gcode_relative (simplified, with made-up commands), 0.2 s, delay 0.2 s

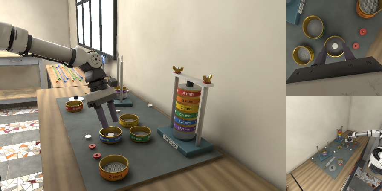R 733 -240 945, 29 -24 -92, -64 -77 0, 49. Base. Camera 698 -916 1264, 21 93 -30, 98 -20 5

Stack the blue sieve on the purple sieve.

G91 G1 X-0.5 Y0.1 Z3.4 A2.6 B2.4 C-0.8 S86.2
